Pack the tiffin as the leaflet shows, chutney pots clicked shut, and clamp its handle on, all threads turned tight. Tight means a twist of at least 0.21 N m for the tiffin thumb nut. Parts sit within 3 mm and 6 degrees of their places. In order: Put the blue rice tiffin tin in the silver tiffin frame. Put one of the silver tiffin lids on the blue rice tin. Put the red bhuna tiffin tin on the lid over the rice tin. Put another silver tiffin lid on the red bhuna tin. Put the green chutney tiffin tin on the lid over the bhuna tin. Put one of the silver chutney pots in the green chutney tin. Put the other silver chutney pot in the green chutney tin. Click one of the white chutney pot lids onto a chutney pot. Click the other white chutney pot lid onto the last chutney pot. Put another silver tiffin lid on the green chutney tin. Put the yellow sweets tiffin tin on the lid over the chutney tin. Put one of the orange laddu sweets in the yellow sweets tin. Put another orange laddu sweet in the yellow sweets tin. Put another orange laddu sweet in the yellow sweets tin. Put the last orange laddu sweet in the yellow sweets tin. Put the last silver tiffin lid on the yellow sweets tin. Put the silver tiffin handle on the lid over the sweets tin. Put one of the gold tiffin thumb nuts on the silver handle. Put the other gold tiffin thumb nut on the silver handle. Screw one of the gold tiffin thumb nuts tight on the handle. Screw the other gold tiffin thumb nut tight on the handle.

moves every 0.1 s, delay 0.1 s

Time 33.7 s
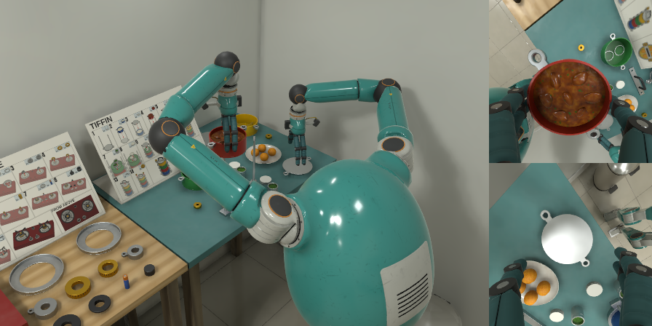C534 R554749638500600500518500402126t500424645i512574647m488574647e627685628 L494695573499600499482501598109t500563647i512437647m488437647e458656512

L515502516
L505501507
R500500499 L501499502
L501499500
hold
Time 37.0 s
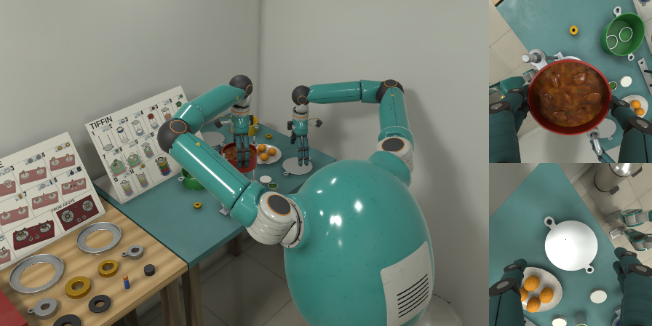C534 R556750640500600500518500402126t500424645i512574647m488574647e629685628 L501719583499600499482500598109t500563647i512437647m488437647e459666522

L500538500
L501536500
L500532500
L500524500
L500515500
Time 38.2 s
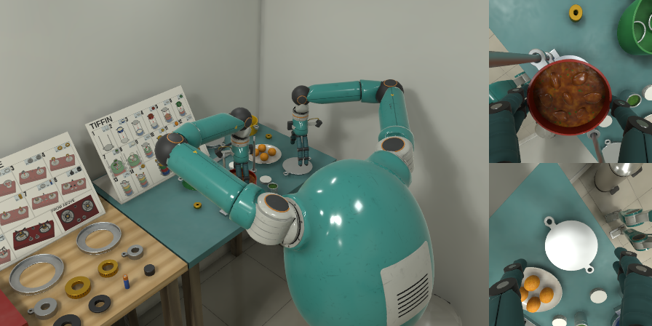C534 R556750640500600500518500402126t500424645i512574647m488574647e629685628 L501744583499600500481500598109t500563647i512437647m488437647e456677525

R501522499499501499500 L500498500t500501500i500499500m500499500
R501528499e497509502 L500491500t500502500i500498500m500498500
R501528500499500500500e496509502 L500480500t500503500i500497500m500497500
R501521500 L500465500t500504500i500496500m500496500
R501514500 L500452500t500509500i500493500m500493500
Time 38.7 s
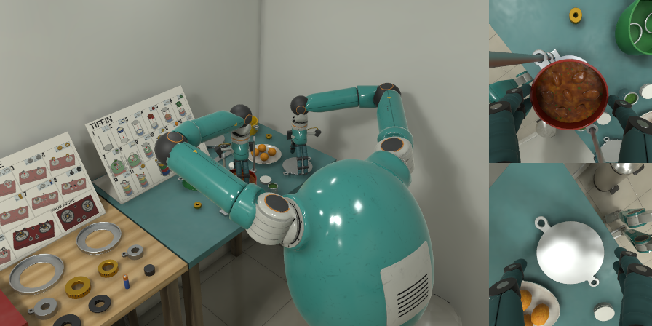C534 R556762640501600498517498402126t500424645i512574647m488574647e627690628 L501740583499600500481500598114t500566646i512434647m488434647e456675524

R500508499 L500443500i500494500
R500503499 L501440499500500499500t500505499m500496499e508472492
Rt500501501 L501446499e509476494
Rt500502501 L500456500i500499500e510481498
Rm500501500 L500473501m500499500
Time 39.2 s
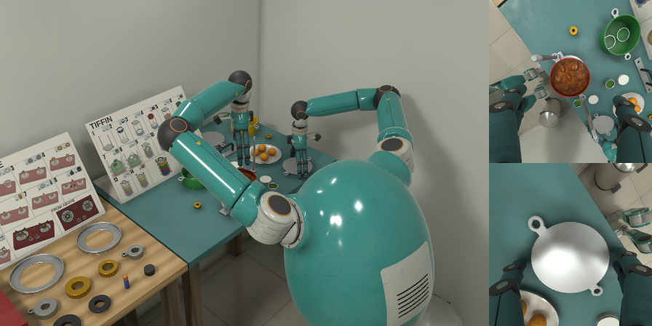C534 R556765640500600499517499401126t500423645i512574647m488574647e627691629 L501711582500600500481500598126t500574646i512427647m488427647e460662521

L500489501500500500500
Rt500503501 L500496501
Ri500500499
Rm500499500
L500500500
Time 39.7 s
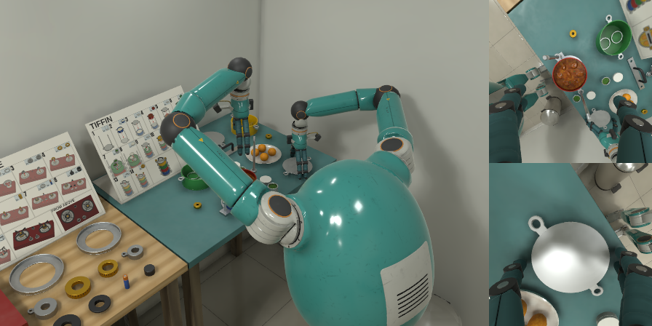C534 R556765640500600499517499401126t500424645i512574646m488575647e627691629 L501703583500600500482500598126t500575645i512426647m488426647e462659521

Rt500503502
Rt500504502
Rt500507501i500494501m500495500 L498500499
Rt500513500i500486500m500487500 L488498494
Ri500487500 L475497487
Rt500513501i500490500m500489500 L463495479
Rt500511501i500501500m500495500 L455494475
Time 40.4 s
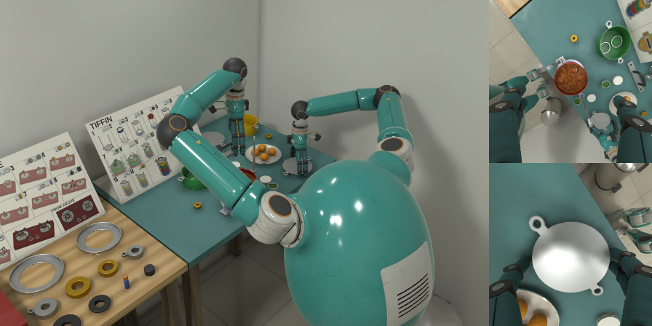C534 R556765640500600500517500402116t500430644i512563646m488564647e627691629 L496702580500600500482500598126t500575645i512426647m488426647e459659516

Rt500504502i500496501m500498501 L452494473500500499500
Rt500508504i500491502m500493502 L453494474
Rt500514504i500484502m500487502 L463495480499500500500e491502473
Rt500516504m500486502 L474497486
Rt500519502i500485501m500486501 L487498493
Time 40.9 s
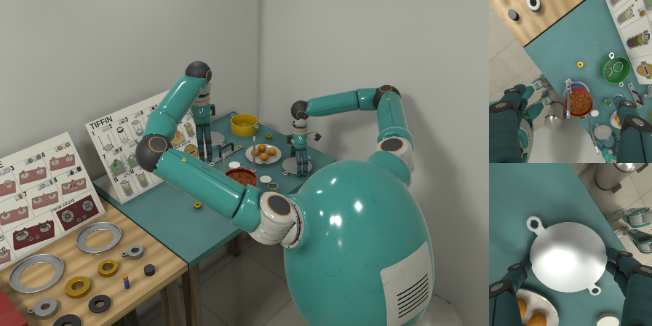C534 R556765640500600499517499401110t500433646i512560647m488561647e627691629 L472699566501600501482500598126t500575645i512426647m488426647e450662498

Rm500486501
hold
L500500501
hold
hold
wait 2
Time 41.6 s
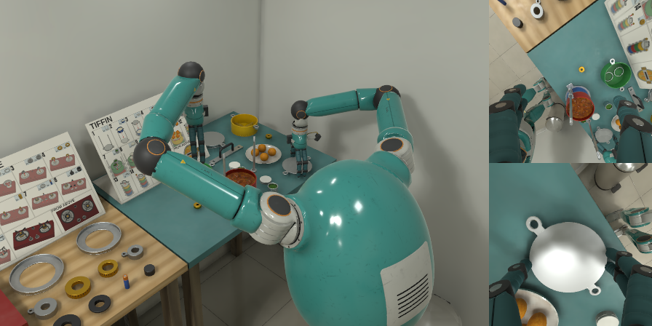C534 R556765640500600499517499402109t500433645i512559647m488560647e627691629 L469699565501600500482500598126t500575645i512426647m488426647e449662496

L500500501
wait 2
R500488499 L500500501
R497472498
R491455494
R487447488e492476497
R484443486
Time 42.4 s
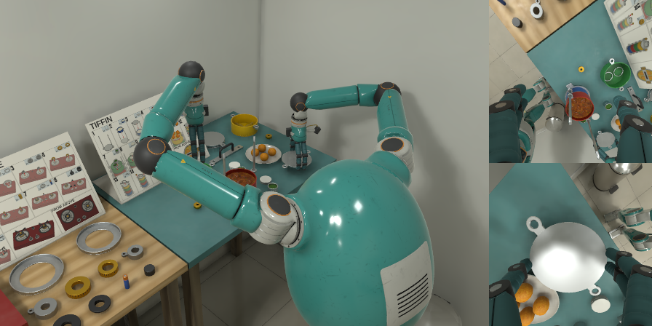C534 R554754638500600499517499402109t500433645i512559647m488559647e627687628 L469699565500600500482500598126t500575645i512426647m488426647e449662496

R484444486500500499500
R484443486
R484444485e482475494
R482445483
R479448481
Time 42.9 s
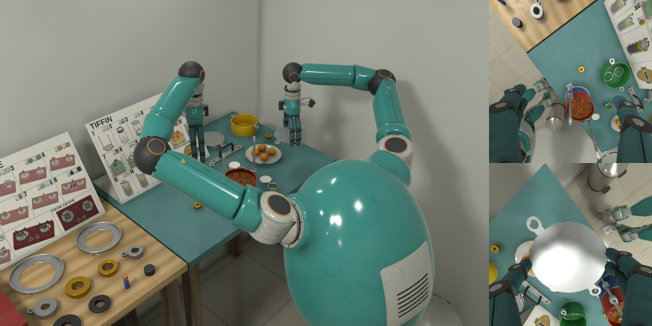C534 R546722630500600499518499402109t500433645i512559647m488559647e619673626 L469699565501600500482500598126t500575645i512426647m488426647e449662496

R474455476500500499500
R468462470
R462473464e459482486
R459484461e457485484
R457493459e456489482
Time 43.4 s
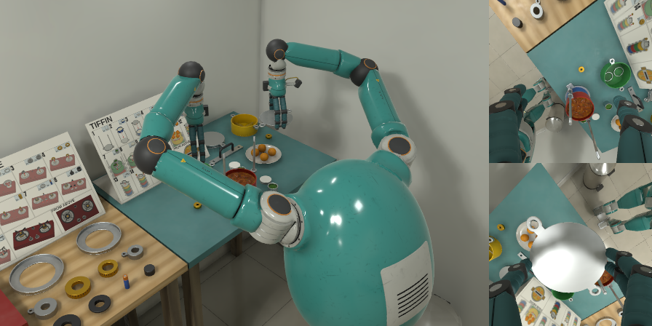C534 R530699615501600499518498402109t500433645i512559647m488559647e600662620 L469699565500600500482500598126t500575645i512426647m488426647e449662496

R456500458e455494480
R456500458e454497476
R458502459501500500500e458499474
R466507466e466500478
R476512476e478503485
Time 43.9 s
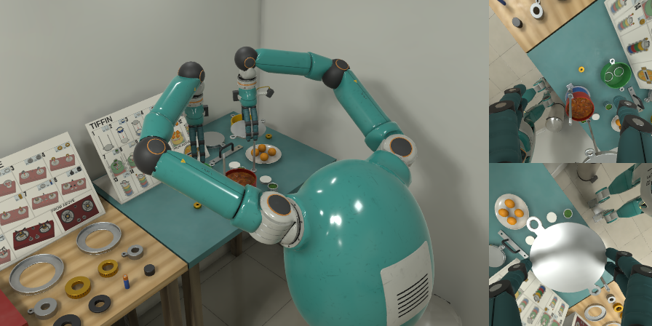C534 R506698592502600499518499402109t500433645i512559647m488559647e575659608 L468699565501600500482500598126t500575645i512426647m488426647e449662496

R488511489
R497508498
hold
R501501500
hold
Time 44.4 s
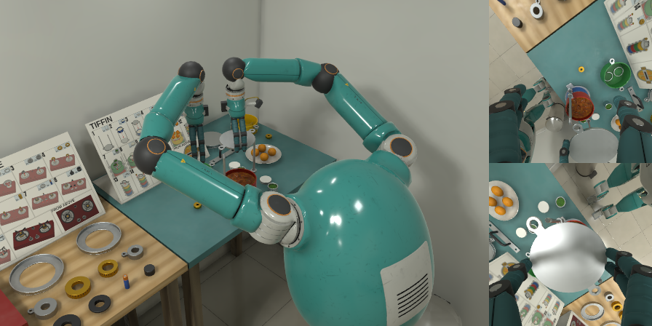C534 R499702586502600500518499402109t500433645i512559647m488559647e568660604 L469699565501600500482500598126t500575645i512426647m488426647e449662496

R500500500
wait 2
R500500499
R501502497
R502503496500499500500
R503503496
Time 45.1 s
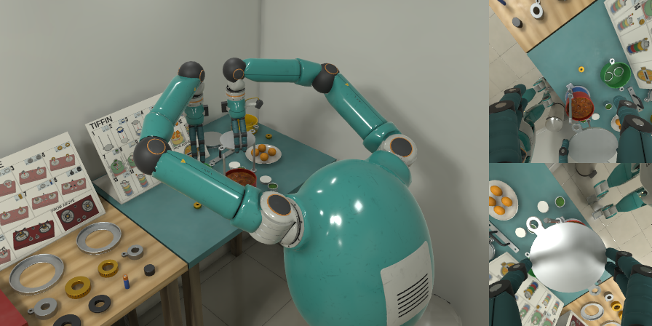C534 R499703585502600499518499402109t500433645i512559647m488559647e568661604 L469699565501600500482500598126t500575645i512426647m488426647e449662496

R503503496
R502503497
R501504497
R501504497499500501500
R501505498
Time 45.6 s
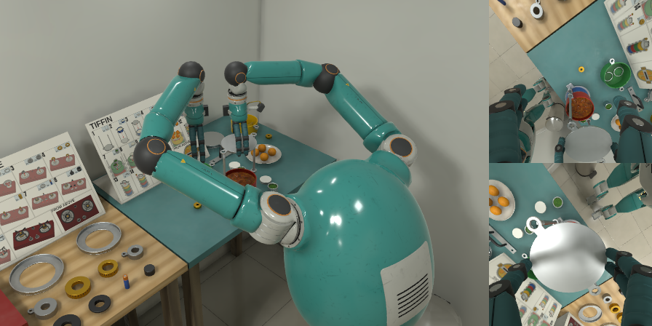C534 R501705583502600500519499402109t500433645i512559647m488559647e569661605 L469699565501600500482500598126t500575645i512426647m488426647e449662496

R501505499500500500500
R500506500
R500506500
R500506500
R500505500
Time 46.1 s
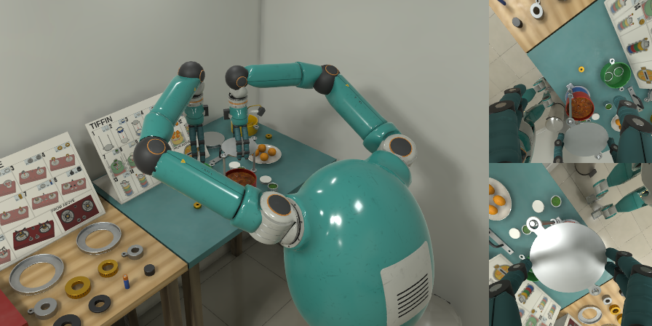C534 R501708583501600499518499402109t500433645i512559647m488559647e569663606 L469699565501600500482500598126t500575645i512426647m488426647e449662496

R500505500
R500504500
R500502500
hold
hold
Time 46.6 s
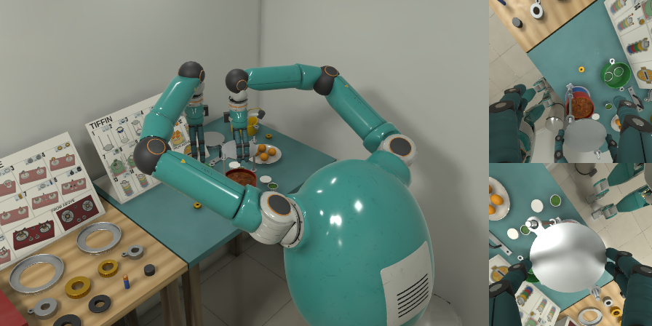C534 R501710583501600499519499402109t500433645i512559647m488559647e569664607 L469699565501600500482500598126t500575645i512426647m488426647e449662496

R500512500t500517503m500485502
R500524499e499508504
R500532499e501511506
R500534500e500515507
R501536500e499517507
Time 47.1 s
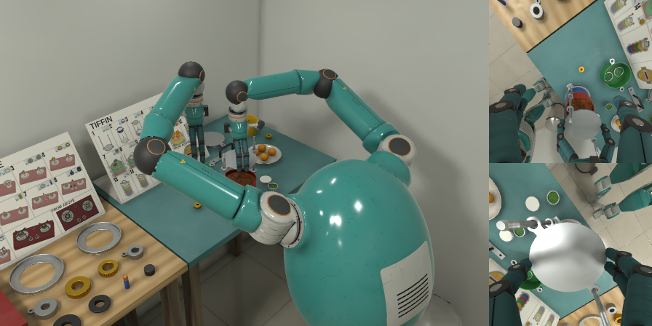C534 R501721583501600499518499402109t500433645i512559647m488559647e569667608 L469699565501600500482500598126t500575645i512426647m488426647e449662496

R501535499e498518506
R500528499e498514504
R500520499e499508502
R500514500
R500509500
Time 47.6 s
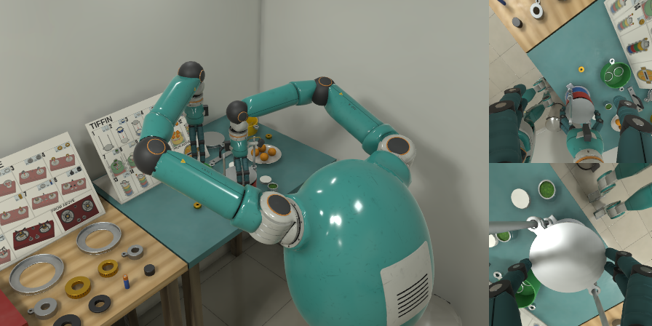C534 R501737583501600499518499402109t500433645i512558647m488559647e568675611 L469699565501600500482500598126t500575645i512426647m488426647e449662496

R500505500
hold
hold
R500500499t500509502i500493501m500493501
R500498499t500501500i500501500m500500501
R500491499t500499500i500502500m500502500
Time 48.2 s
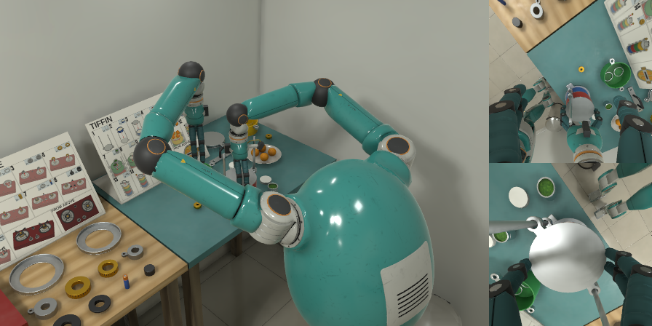C534 R501738583501600500518499402109t500432645i512558647m488558647e568677611 L469699565501600500482500598126t500575645i512426647m488426647e449662496

R500482500t500498500i500503500m500503500
R500469501t500497500i500504500m500504500
R500459501500500501500t500494500i500510500m500509500
R499449501t500494500i500512500m500512499e503474491
R499445501e502470487
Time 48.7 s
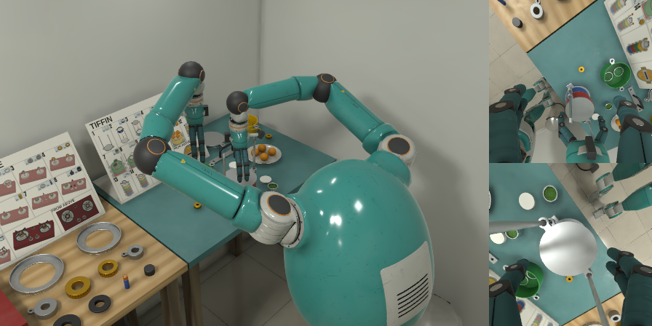C534 R501725583500600499518499402120t500427645i512564647m488565647e569671610 L469699565501600500482500598126t500575645i512426647m488426647e449662496

R500449500501500500500t500499501e502476488
R500460500t500501501i500501500e500483490
R500475500
R500491500500500500500
R499497500
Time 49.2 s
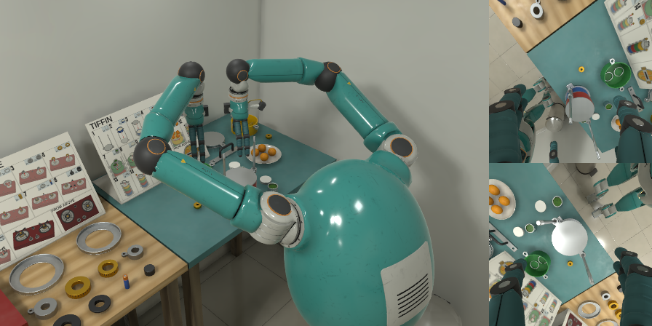C534 R501702582500600500519500402126t500424645i512574647m488574646e570659604 L469699565501600500482500598126t500575645i512426647m488426647e449662496

hold
R500500500
hold
hold
R512499505 L498511511500501500500
R525498509 L496523523
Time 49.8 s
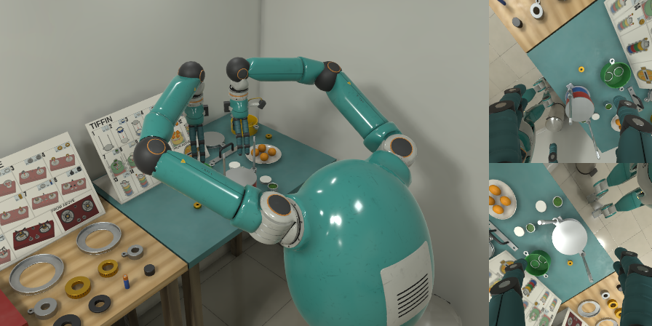C534 R501701583500600500519500402126t500424646i512574647m488574646e570659604 L468699565501600500482500598126t500575645i512426647m488426647e449662496

R537498514 L496533535500502500500
R546497517e542497522 L495538542
R548496518e545496519 L495541543500502501500
R546496516e543499516 L495542543500503501500
R538497513e537501512 L494543544
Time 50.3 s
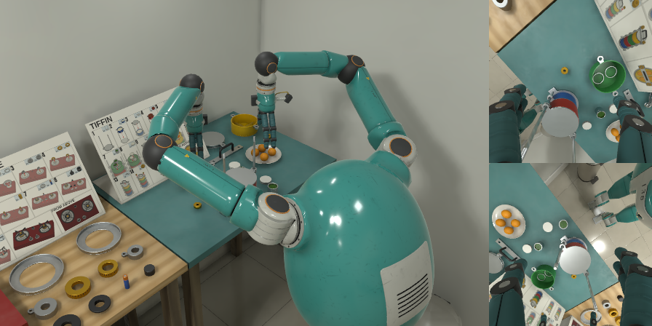C534 R524699591499600500519501402126t500424646i512574647m488574646e590658615 L466719586500600499486501599126t500575645i512426647m488426647e451670512

R527498510 L494543545501502500500
R513500505 L494543544501502500500
R503499501500500499500 L493541542501502501500
L494537538501502501500
L496529531501502501500
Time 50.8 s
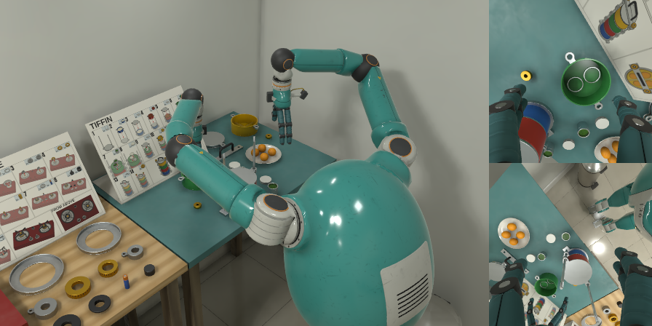C534 R534699594500600500519500402126t500424646i512574647m488574646e602659619 L463742610501600499490501599126t500575645i512426647m488426647e461684533

L498517519
L499508508
L499502502
hold
L500500501
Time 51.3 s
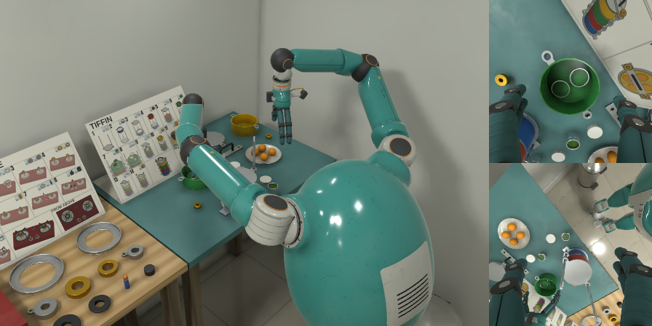C534 R534699594500600500519500402126t500424646i512574647m488574646e601659618 L462749617500600500491500600126t500575645i512426647m488426647e470690543

hold
hold
hold
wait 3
L500500499
hold
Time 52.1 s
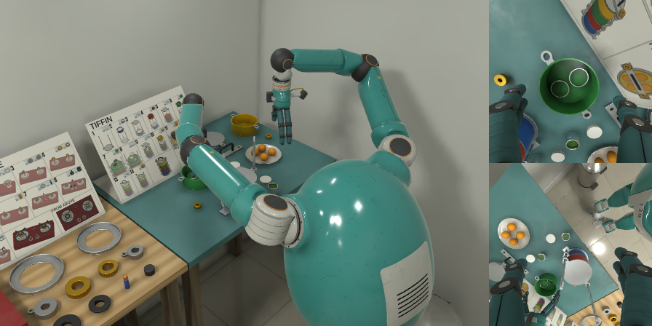C534 R534699594500600500519500402126t500424646i512574647m488574646e601659618 L462749617500600500491500600126t500575645i512426647m488426647e470690543

hold
hold
L500509499500501500500
L500518498500502500500
L499521498
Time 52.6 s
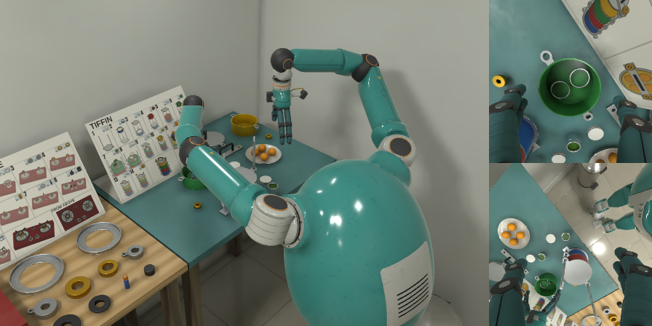C534 R534699594500600500519500402126t500424646i512574647m488574646e601659618 L462752617500600500492500600126t500575645i512426647m488426647e469691542

L500519500
L501516500
L500511500
L500506500
hold
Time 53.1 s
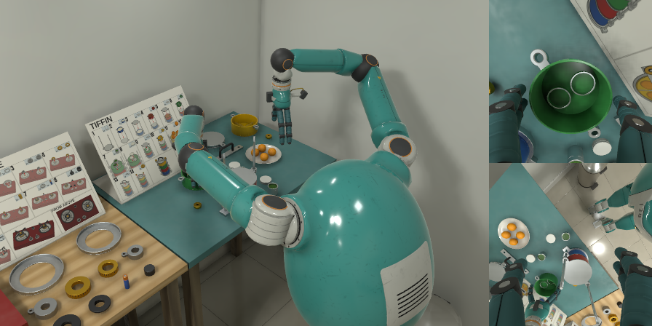C534 R534699594500600500519500402126t500424646i512574647m488574646e601659618 L462760616500600500492500600126t500575645i512426647m488426647e468695542

hold
Lt500495500i500504500m500504500
Lt500488500i500512500m500512500
Lt500488500m500512500
Lt500491500i500510499m500510500
Lt500502501i500497500m500498500
Lt500493503i500503502m500504502
Lt500483505i500511504m500512504
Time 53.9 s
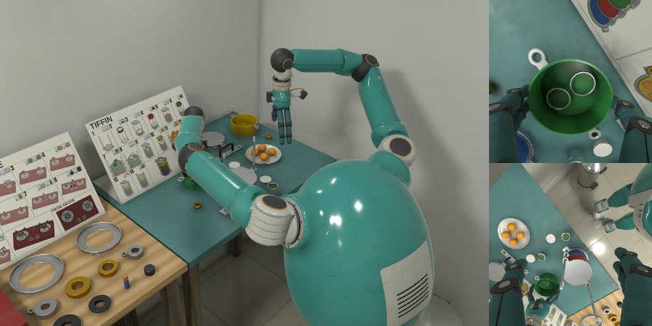C534 R534699594500600500519500402126t500424646i512574647m488574646e601659618 L462760616500600500492500600112t500565645i512436647m488436647e468696542

Lt500478503i500516503m500516503
Lt500479502i500517502m500518502
Lt500478501i500518502m500519502
hold
Li500517502
hold
L500498500
L502485499
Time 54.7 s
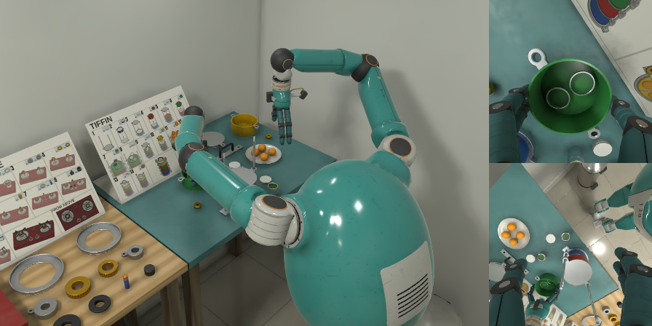C534 R534699594500600500519500402126t500424646i512574647m488574646e601659618 L462760616500600500492500600109t500563647i512437648m488437648e469696542

L505469496500499500500
L513455489500498500500
L522449482500498500500
L525446478500498500500
L526447478500498499500
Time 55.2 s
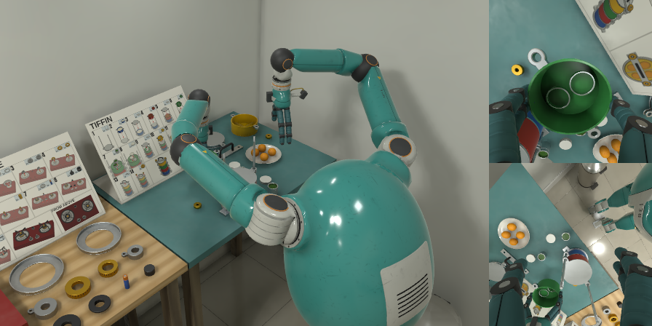C534 R534699594500600500519500402126t500424646i512574647m488574646e601659618 L469740610500600500490500599109t500563647i512437648m488437648e464685537

L527446478500498499500e497467484
L526447478499498500500e501468486
L526446478499498500500e504469487
L528448477500498499500
L532452474500498499500
